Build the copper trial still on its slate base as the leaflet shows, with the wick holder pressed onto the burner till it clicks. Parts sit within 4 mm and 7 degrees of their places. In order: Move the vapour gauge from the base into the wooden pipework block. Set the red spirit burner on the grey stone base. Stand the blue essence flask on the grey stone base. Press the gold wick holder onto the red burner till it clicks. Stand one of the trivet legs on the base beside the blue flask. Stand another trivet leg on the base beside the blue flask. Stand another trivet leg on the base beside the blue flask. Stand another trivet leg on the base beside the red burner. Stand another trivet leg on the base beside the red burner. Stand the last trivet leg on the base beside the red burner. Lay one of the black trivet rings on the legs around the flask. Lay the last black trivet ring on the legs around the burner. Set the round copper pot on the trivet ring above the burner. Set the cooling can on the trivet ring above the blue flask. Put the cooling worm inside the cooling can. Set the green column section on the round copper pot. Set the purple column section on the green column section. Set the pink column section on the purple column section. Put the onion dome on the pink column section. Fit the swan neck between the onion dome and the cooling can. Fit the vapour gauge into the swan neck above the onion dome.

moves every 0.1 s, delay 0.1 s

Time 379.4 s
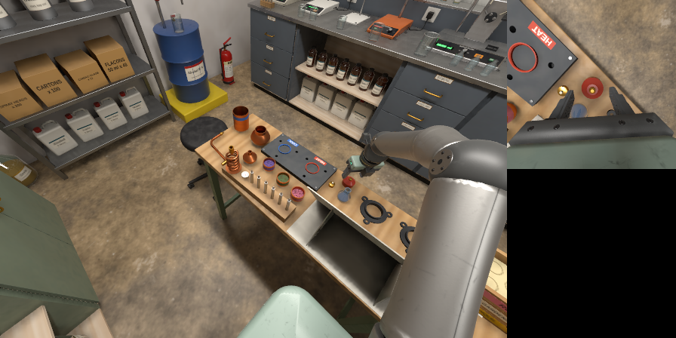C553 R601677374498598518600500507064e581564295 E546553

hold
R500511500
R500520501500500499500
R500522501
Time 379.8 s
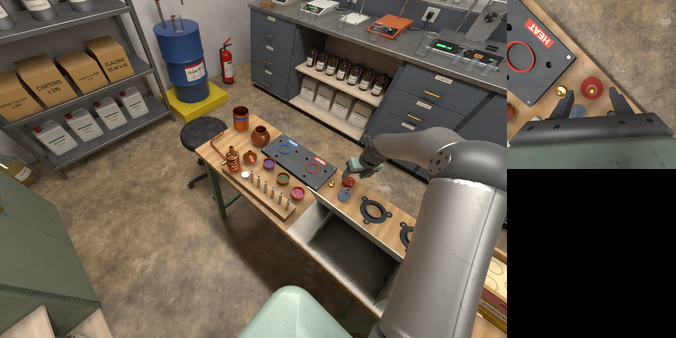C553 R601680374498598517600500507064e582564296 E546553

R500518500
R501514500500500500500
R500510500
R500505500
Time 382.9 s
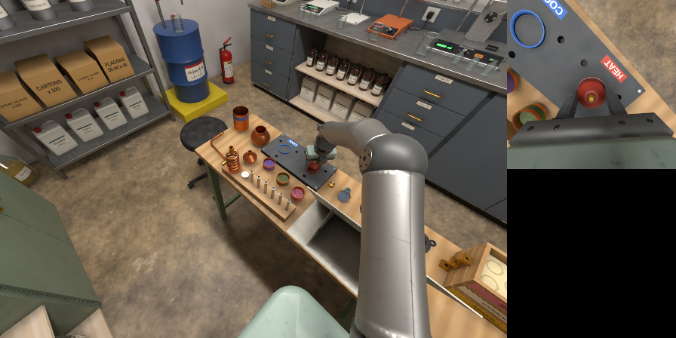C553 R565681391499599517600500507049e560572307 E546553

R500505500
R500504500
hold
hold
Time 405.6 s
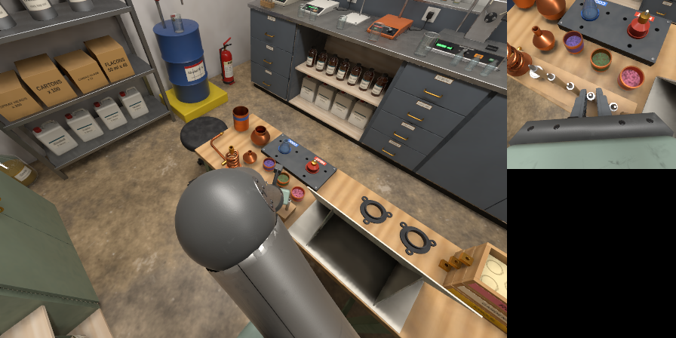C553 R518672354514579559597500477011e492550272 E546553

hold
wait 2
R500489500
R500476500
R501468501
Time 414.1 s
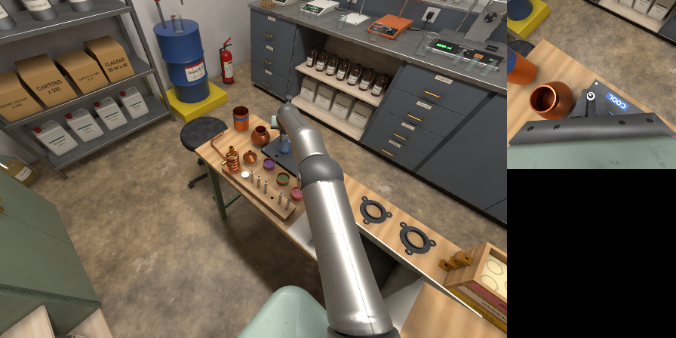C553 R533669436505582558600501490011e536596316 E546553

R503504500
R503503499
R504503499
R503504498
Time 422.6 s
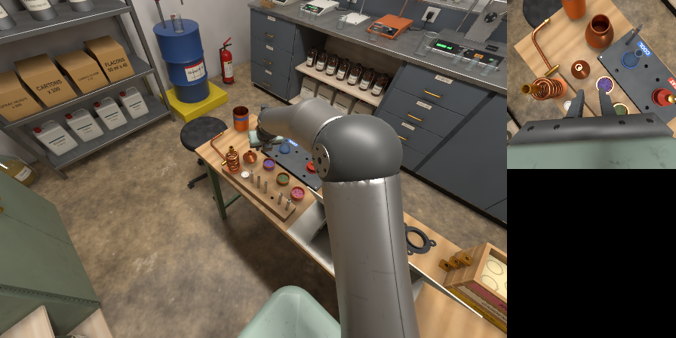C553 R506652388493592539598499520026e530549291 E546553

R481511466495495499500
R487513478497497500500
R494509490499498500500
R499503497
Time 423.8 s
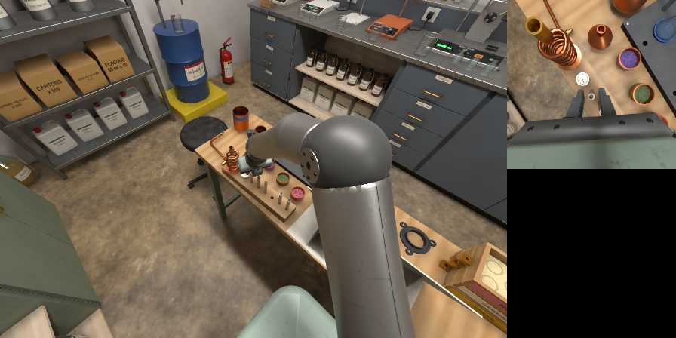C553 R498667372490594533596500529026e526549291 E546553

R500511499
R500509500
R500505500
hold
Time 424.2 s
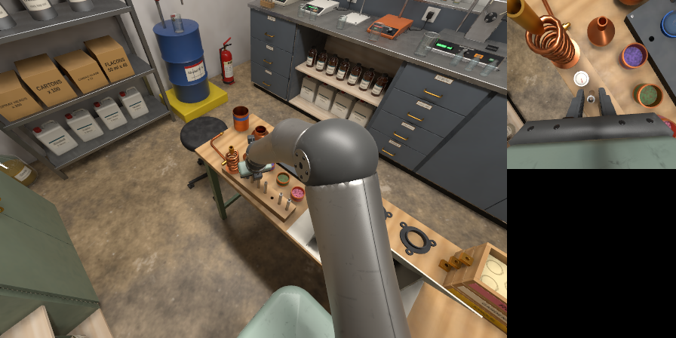C553 R498672372490594533596500529026e525552293 E546553

hold
R500500500500501501474
hold
R500500500500500500500
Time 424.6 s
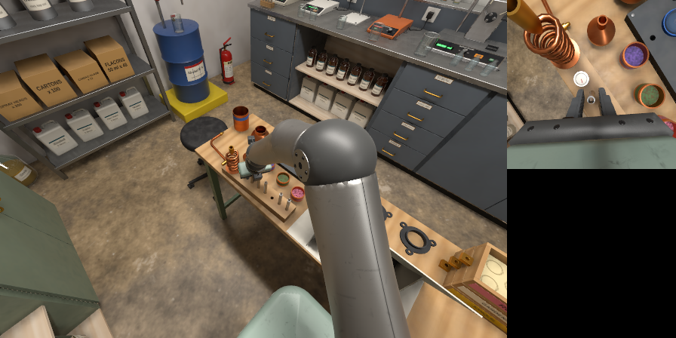C553 R498673372490594533596500528013e525552293 E546553

hold
hold
hold
R500489500
R501478500
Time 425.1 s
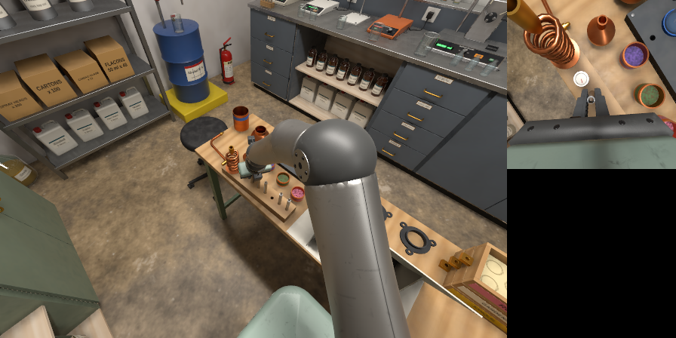C553 R498673372490594533596500528011e525552293 E546553

R503473502
R507475506
R518481516
R527487525
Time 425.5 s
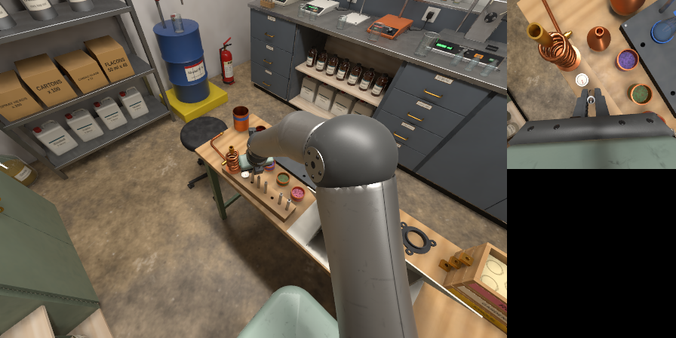C553 R499663373490594533596500528011e528547290 E546553

R535493530499501500500
R538496532
R538499533501501500500
R538501534501501500500
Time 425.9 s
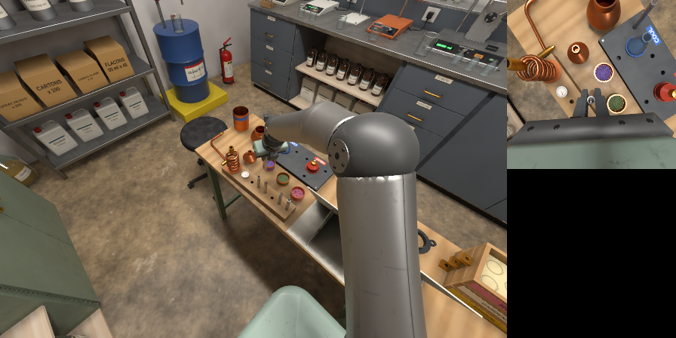C553 R514659385490594532596500528011e538551295 E546553

R538502533
R539503533500501500500
R538504533
R537506533501501500500
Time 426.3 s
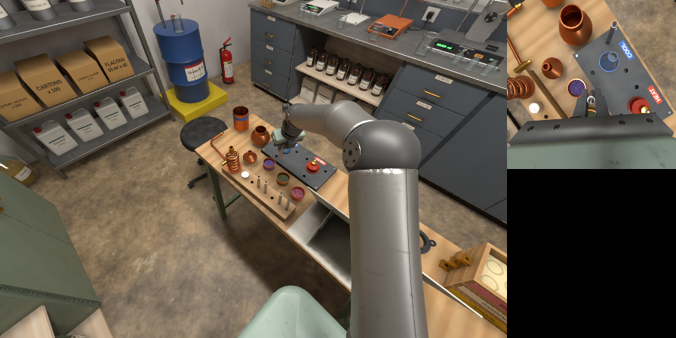C553 R531659400491594532596500526011e547561302 E546553

R537510532
R534513529500501500500
R524515521
R514515512501501500500
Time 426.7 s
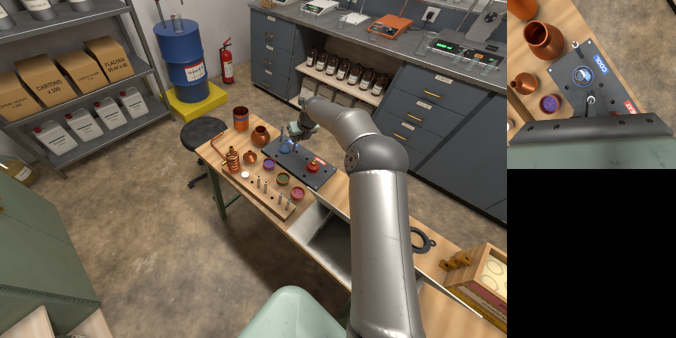C553 R547664413491594532597501525011e555577310 E546553

R506508505
R502502502
R500500500
hold
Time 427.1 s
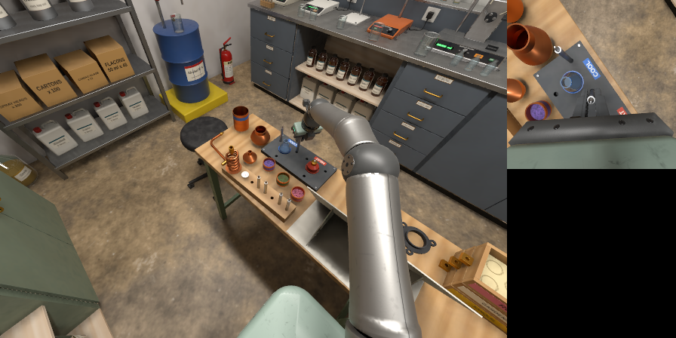C553 R551668417491594533597500524011e556583312 E546553

hold
R499502500
R499504500
R500505500
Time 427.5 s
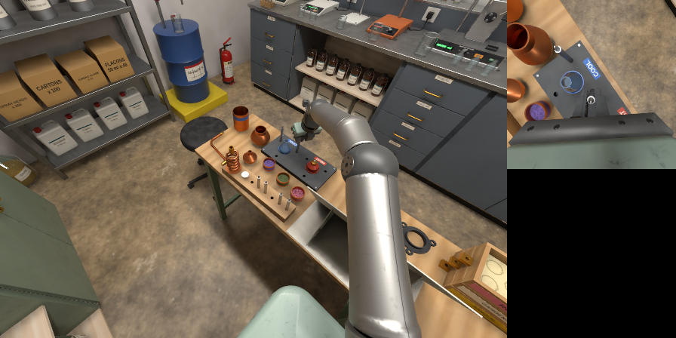C553 R550669417491594533597500524011e556583312 E546553

R500505500
R500505500
R500504500
R500504500
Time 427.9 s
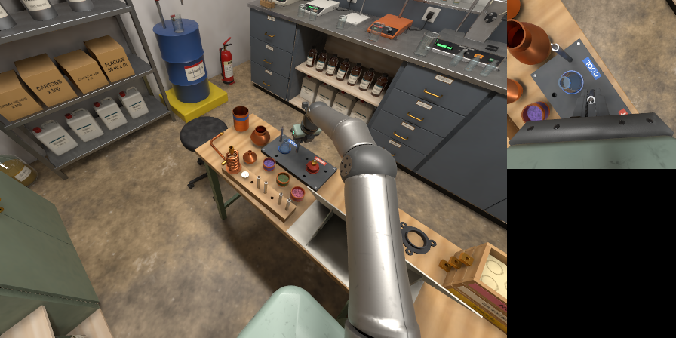C553 R550671417491594533597500524011e556584312 E546553

R500505500
R500506500
R500505500
hold
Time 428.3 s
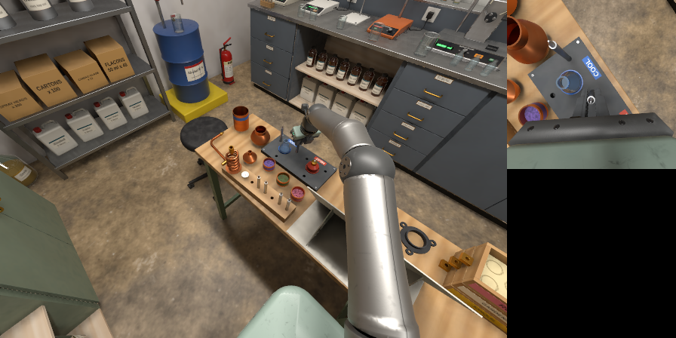C553 R550673417491594533597500524011e556585313 E546553

hold
R500501500500500500510
hold
hold
hold
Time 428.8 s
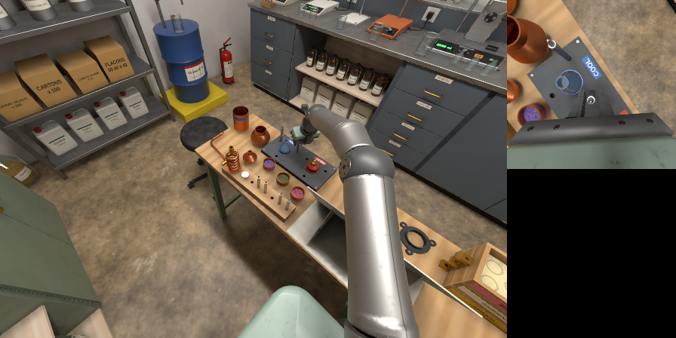C553 R550674417491594533597500524021e556586313 E546553

hold
hold
hold
hold
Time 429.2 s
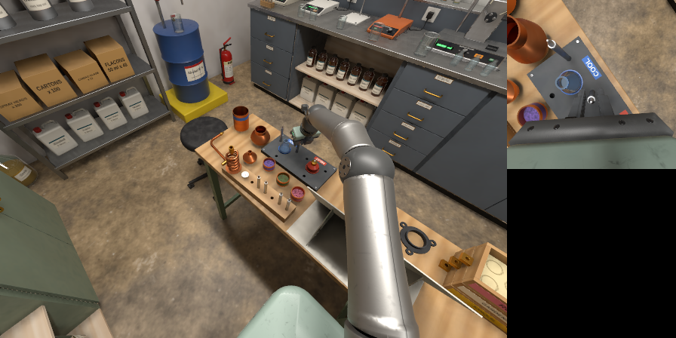C553 R550674417491594533597500524021e556586313 E546553

hold
hold
hold
hold
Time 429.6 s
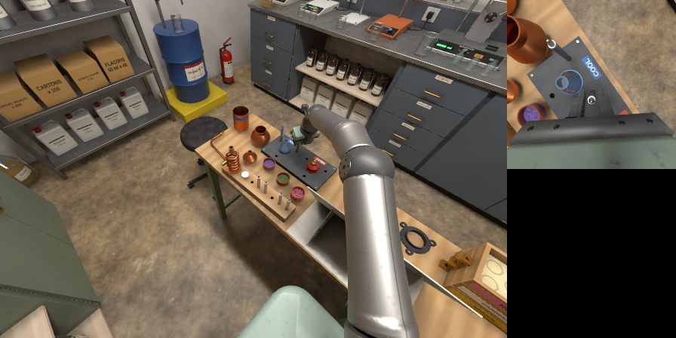C553 R550673417491594533597500524021e556586313 E546553

hold
hold
hold
hold
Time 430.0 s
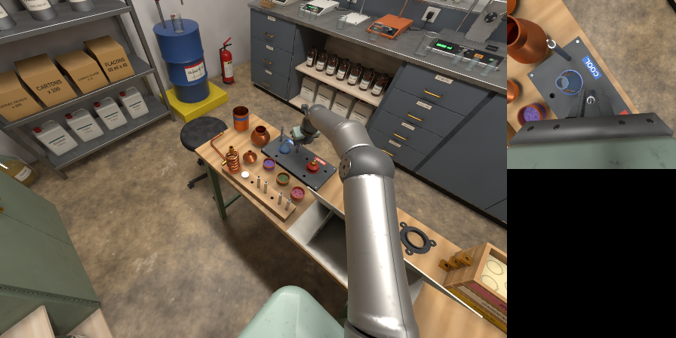C553 R550673417491594533597500524021e556586313 E546553

hold
R500488500
R500475500
R499467499
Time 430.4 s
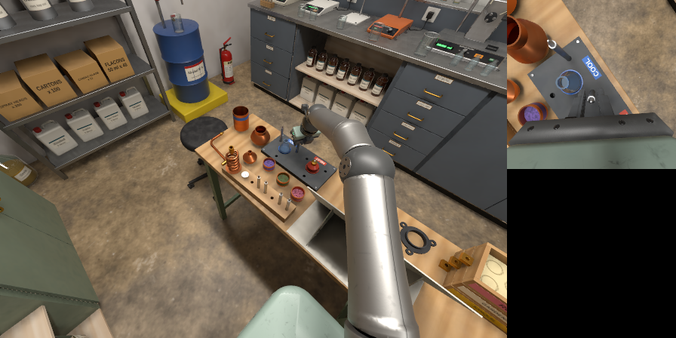C553 R550672417491594533597500524021e556585312 E546553

R498468497499500500500
R492474488
R484481476498499499500
R477485466497499499500
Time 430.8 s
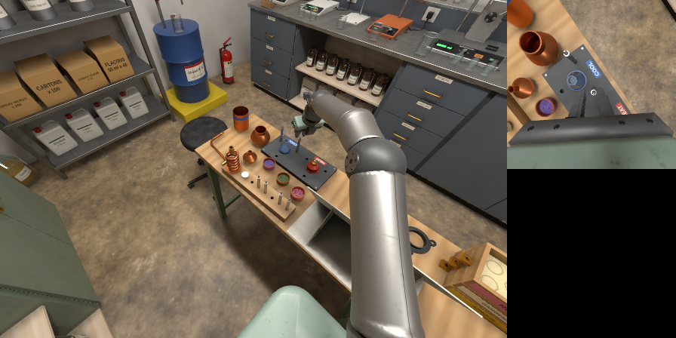C553 R549658414491594533597500524021e556575309 E546553

R472489459497499499505
R471493456496499499500
R471495455495499499500
R471497456495499499500
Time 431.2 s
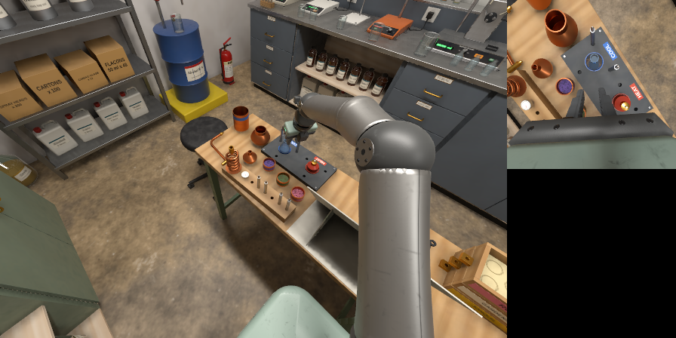C553 R537653398493596528597500526026e551558300 E546553

R470498455496499499500
R470500455496499499500
R470501456495499499500
R471504457495499499500
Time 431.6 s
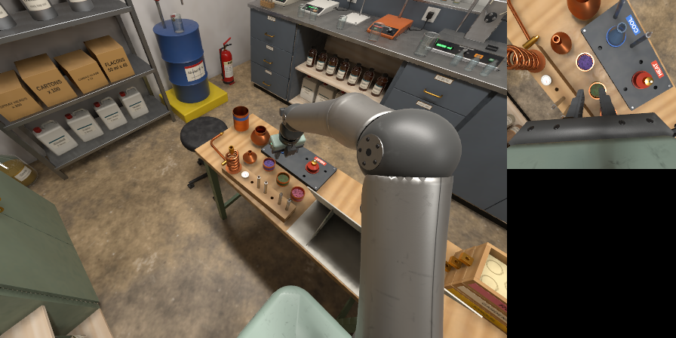C553 R524652378494597523596500527026e544546290 E546553

R473507459496499499500
R480511469
R487512480
R494509491499500500500
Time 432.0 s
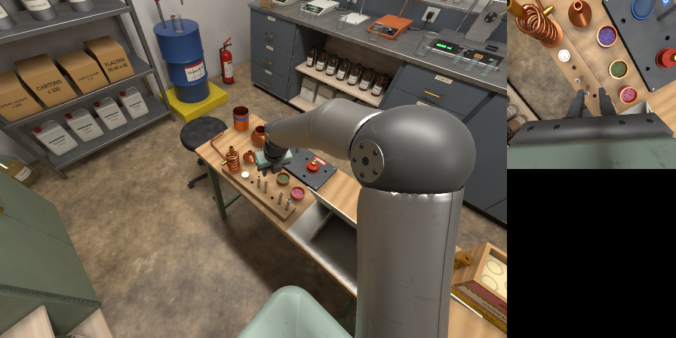C553 R513655361495598518596500529026e537540284 E546553

hold
R500500500
hold
R499501500
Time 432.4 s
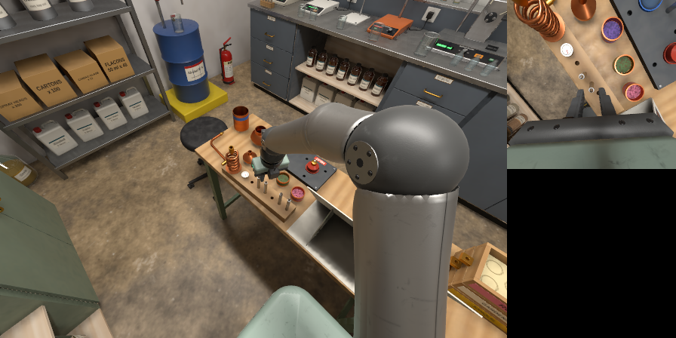C553 R511657358495598517596500529026e536540284 E546553

R499510501
R499518501499499500500
R500523500
R500524500
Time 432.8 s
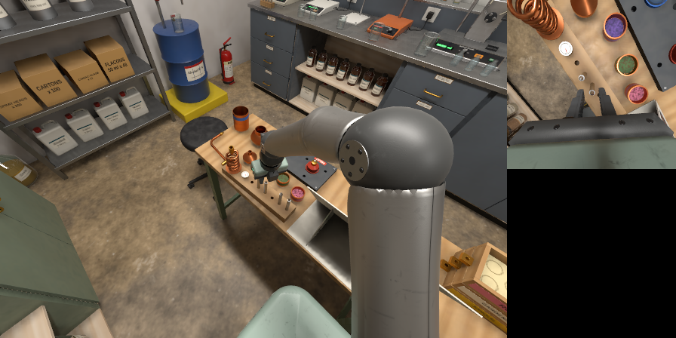C553 R511663358495599516596500529026e536542286 E546553

R500521500
R500516500
R500511500
R500509500
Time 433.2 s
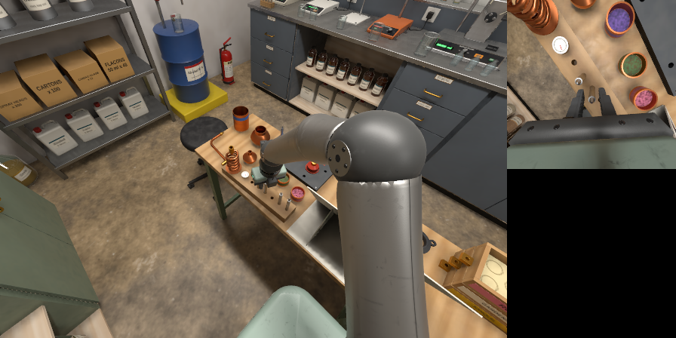C553 R511671358495599516596500529026e535547290 E546553

hold
R500501500
R500500500500500500474
hold
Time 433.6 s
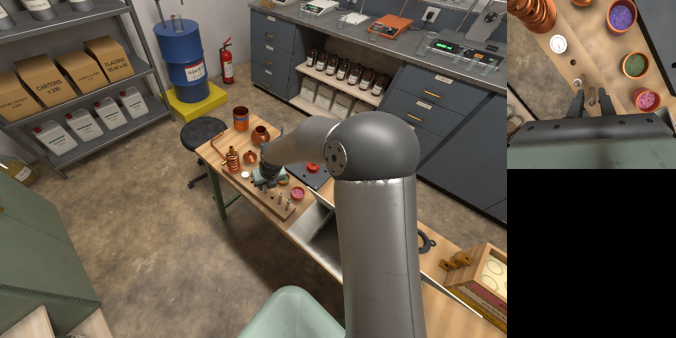C553 R511673359495599516596500529026e534548292 E546553

hold
hold
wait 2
R500489500
R500477500
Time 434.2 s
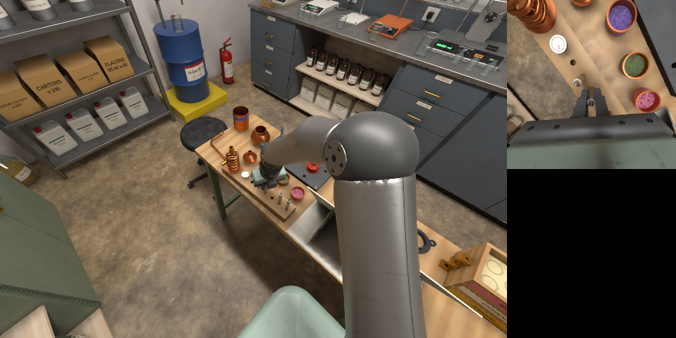C553 R511673359495599516596500529011e534548292 E546553

R501470502
R502468508
R506470522500501500500
R510475535
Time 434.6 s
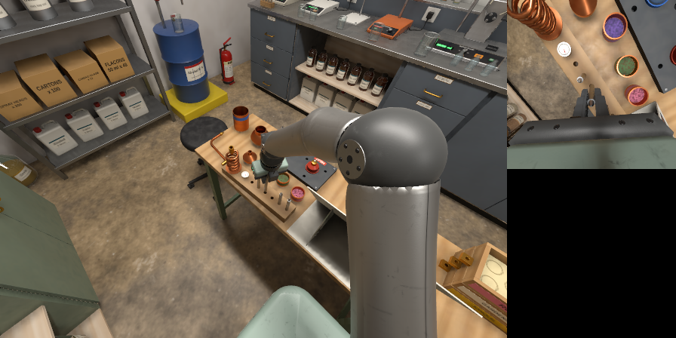C553 R511661360495599516596500529011e536543287 E546553

R513485543500501500500
R513492547500501500500
R513499549
R514503549500501500500
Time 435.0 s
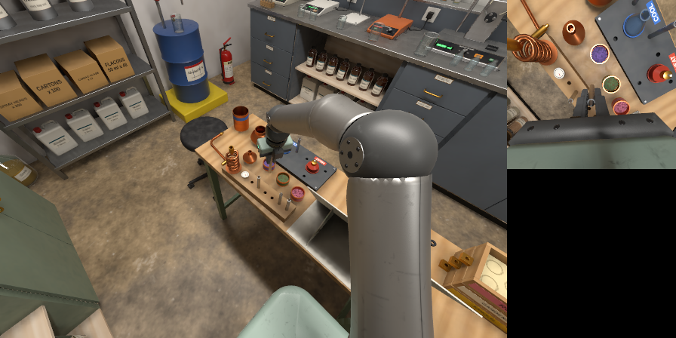C553 R516653378495599516596500528011e539550293 E546553

R514507548
R514512547501501500500
R513520543501502500500
R511525537
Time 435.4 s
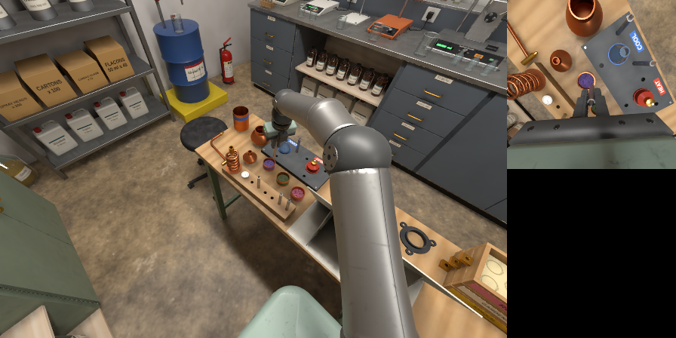C553 R523657399495599515596501527011e541568306 E546553

R506525524
R503521512
R501511504
hold
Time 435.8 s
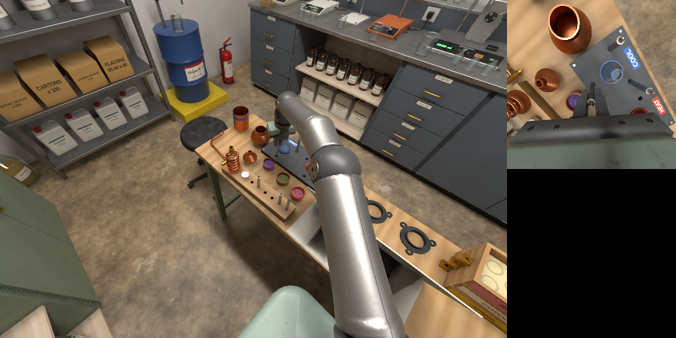C553 R526667410495599515597501525011e541587314 E546553

hold
hold
hold
R500501500
R500503500
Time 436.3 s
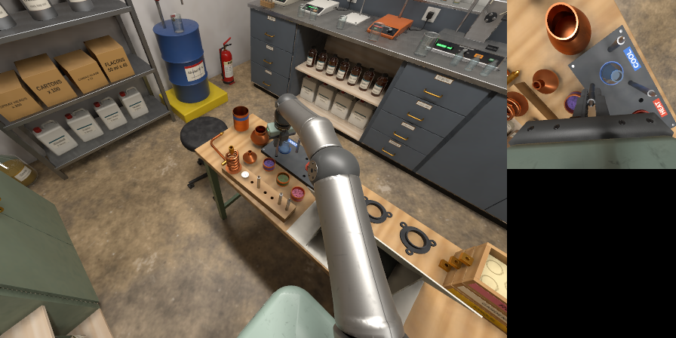C553 R526668410495599516597501525011e541587314 E546553

R500505501
R500505500
R500505500
R500505500501500500500
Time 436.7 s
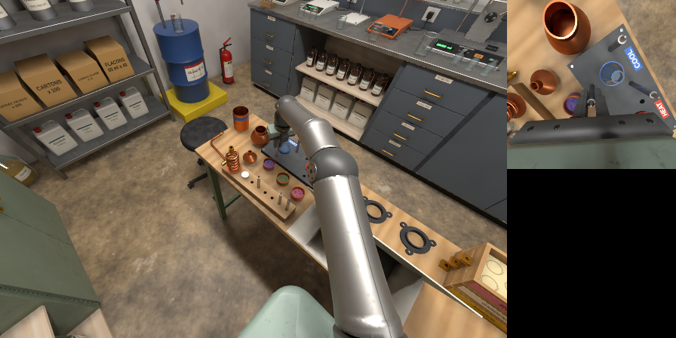C553 R526670410495599516597500525011e540588314 E546553

R500505500
R500504500
R500505500
R500506500
